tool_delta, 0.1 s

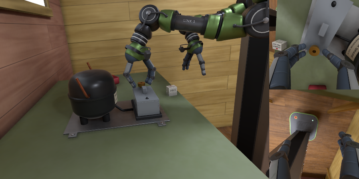R 294 243 963, 0 100 0, -37 0 93, 126, tips 0 -75 146, 12 74 147, -12 74 147. L 9 209 695, 7 100 2, -92 7 -39, 44, tips 0 31 145, 12 -30 146, -12 -30 146. Base. Camera 1154, -2 32 95, 100 8 0

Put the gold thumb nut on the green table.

R500500500500500500500 L500502499498502550501t500500500i500500500m500501500 B500500500
